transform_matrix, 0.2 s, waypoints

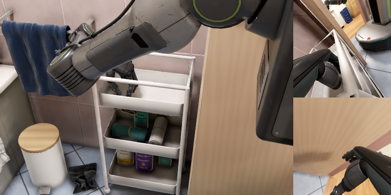R 447 -407 678, 0 0 -100, 100 0 0, 114, tips 18 -13 147, 25 124 148, 5 125 149, -15 125 145, -33 123 122. L 464 588 553, 6 -8 -99, -10 99 -9, 17, tips 18 -38 148, 28 -73 149, 8 -72 149, -12 -48 79, -25 -47 71. Camera -431 242 1254, 76 22 -61, 28 -96 0
right matrix: 0.000 1.000 -0.002 0.447 1.000 0.000 -0.001 -0.407 -0.001 -0.002 -1.000 0.678; gripper: 0.114; thumb: 0.018 -0.013 0.147; index: 0.025 0.124 0.148; middle: 0.005 0.125 0.149; ring: -0.015 0.125 0.145; little: -0.033 0.123 0.122
left matrix: -0.993 -0.102 0.064 0.464 -0.107 0.991 -0.081 0.588 -0.055 -0.087 -0.995 0.553; gripper: 0.017; thumb: 0.018 -0.038 0.148; index: 0.028 -0.073 0.149; middle: 0.008 -0.072 0.149; ring: -0.012 -0.048 0.079; little: -0.025 -0.047 0.071

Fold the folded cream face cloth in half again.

right matrix: 0.000 1.000 -0.001 0.447 1.000 0.000 0.000 -0.407 0.000 -0.001 -1.000 0.678
left matrix: -0.993 -0.101 0.066 0.464 -0.107 0.990 -0.091 0.582 -0.057 -0.097 -0.994 0.554; gripper: 0.010; thumb: 0.018 -0.042 0.148; index: 0.028 -0.069 0.149; middle: 0.008 -0.067 0.149; ring: -0.013 -0.048 0.078; little: -0.025 -0.047 0.072
